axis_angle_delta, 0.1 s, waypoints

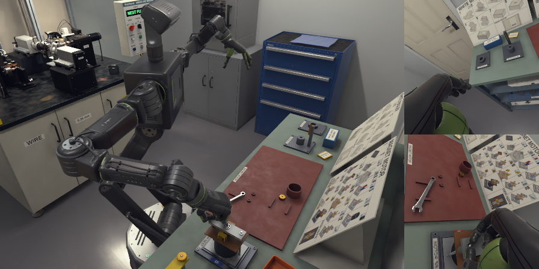R 318 -509 112, -1 0 -100, 90 44 -1, 0, tips 18 35 106, 19 56 108, 7 45 63, -10 43 56, -22 42 51. L 332 302 306, 0 0 -100, -100 0 0, 96, tips 15 12 123, 21 -106 124, 4 -106 125, -13 -107 122, -28 -104 102. Base. Camera 376 -1083 775, -13 84 -53, 99 15 -1

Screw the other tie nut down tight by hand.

right position: -0.3 -0.1 -0.1; rotation: 0.00 0.00 -1.00 38.3; gripper: 0.0; thumb: 0.0 0.5 -0.2; index: 0.1 -0.6 -0.3; middle: 0.0 0.0 0.0; ring: 0.0 -0.1 0.0; little: 0.0 0.0 0.0
left position: 0.1 0.0 0.0; thumb: 0.0 0.0 0.0
base: 0.0 0.0 0.0
